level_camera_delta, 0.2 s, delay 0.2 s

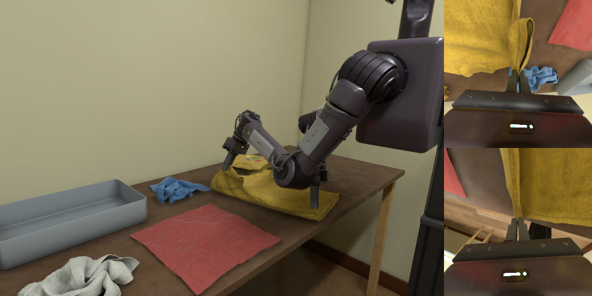R 316 415 887, -3 92 -39, 57 34 75, 4. L 22 357 1096, -41 91 1, -58 -25 -78, 4. Base. Camera 1271, 0 25 97, 100 -2 0

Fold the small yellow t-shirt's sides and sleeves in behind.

R513500516491500507503 L529505540493501505502
